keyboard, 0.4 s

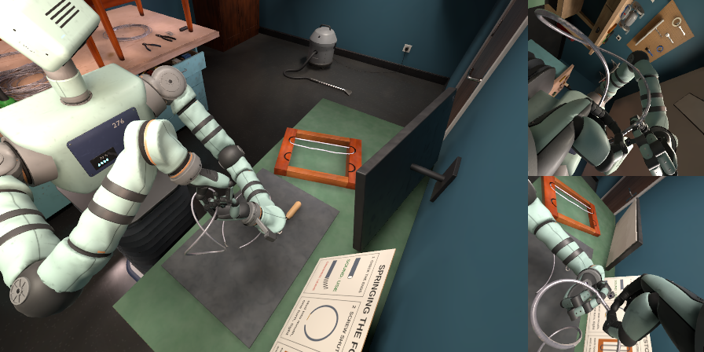R -95 465 309, 0 96 -27, 96 7 26, 0, tips 15 31 93, 16 42 92, 6 37 56. L -107 465 337, -23 -97 -2, 96 -23 14, 0, tips 15 -32 91, 16 -42 92, 6 -38 53. Base. Camera 834, 1 76 66, 100 -1 0

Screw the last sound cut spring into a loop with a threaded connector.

R> a4 r9 k4 q5 l7 thumb 0 2 -1 L> a5 r5 s2 k3 q5 l7
